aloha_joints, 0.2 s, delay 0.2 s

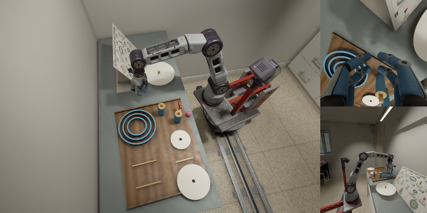R joints 12 19 82 3 76 145, 877 -101 137, 7 3 -100, -92 -39 -8, 13, tips 18 -12 146, 18 17 146, -18 17 146, -18 -15 146. Torso joints 207. Base. Camera 1014 509 1001, -20 -46 -87, -91 42 -1
[0.201, 0.325, 1.428, 0.048, 1.327, 2.529, 0.11, 0.018, -0.012, 0.146, 0.018, 0.017, 0.146, -0.018, 0.017, 0.146, -0.018, -0.015, 0.146, 0.207, 0.000, 0.000, 0.000]

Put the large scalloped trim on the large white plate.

[0.022, 0.358, 1.458, -0.003, 1.322, 2.516, 0.13, 0.018, -0.016, 0.146, 0.018, 0.016, 0.146, -0.018, 0.017, 0.146, -0.018, -0.016, 0.146, 0.207, 0.000, 0.000, 0.000]
